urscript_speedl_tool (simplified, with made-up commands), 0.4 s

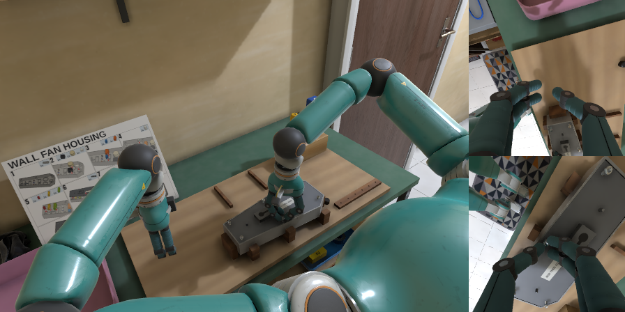R 86 628 556, -3 100 1, -92 -3 39, 3, tips 0 -12 146, 12 8 147, -12 8 146. L -197 561 427, 0 100 0, -25 0 97, 16, tips 0 17 146, 12 -16 147, -12 -15 146. Base. Camera 736, -5 60 80, 100 7 0

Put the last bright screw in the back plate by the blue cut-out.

right: speedl(in_tool([0.000, 0.000, 0.001, 0.00, 0.00, 0.00]), a=5)
right: rq_move(232)
right: set_thumb([0.000, -0.016, 0.001])
right: set_index([0.000, 0.014, 0.003])
right: set_middle([0.000, 0.013, 0.000])
left: speedl(in_tool([0.000, 0.000, 0.000, 0.00, 0.00, 0.00]), a=5)
left: rq_move(221)
left: set_thumb([0.000, 0.000, 0.000])
left: set_index([0.000, 0.000, 0.000])
left: set_middle([0.000, 0.000, 0.000])
set_base([0.000, 0.000, 0.000])
